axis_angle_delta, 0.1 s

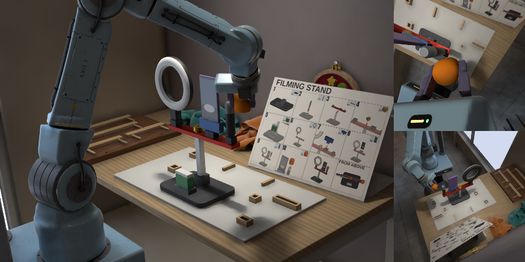R 548 -87 316, 42 31 -85, 59 -81 0, 40. Base. Camera -407 -1090 738, 58 74 -33, 77 -63 -7

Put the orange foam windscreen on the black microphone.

position: 0.6 3.5 2.8; rotation: 0.00 0.00 1.00 5.5; gripper: 3.1
base: 0.0 0.0 0.0
